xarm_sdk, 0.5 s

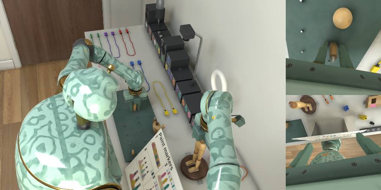R 411 -131 455, 0 0 -100, 0 -100 0, 110. L 387 457 26, 0 -1 -100, 100 -8 0, 28. Base. Camera 1 -618 1322, 26 64 -72, 94 -33 4
right.set_servo_cartesian([411.3, -130.7, 455.5, 179.9, 0.2, 0.1])
right.set_gripper_position(850)
left.set_servo_cartesian([387.1, 456.7, 26.0, -179.9, 0.3, 85.7])
left.set_gripper_position(218)
base.move(0.0, 0.0, 0.0)

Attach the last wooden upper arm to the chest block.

right.set_servo_cartesian([411.4, -130.8, 455.3, 179.9, 0.2, 0.1])
left.set_servo_cartesian([386.5, 456.9, 25.5, -180.0, 0.3, 85.7])
left.set_gripper_position(1)
base.move(0.2, -0.2, 0.0)
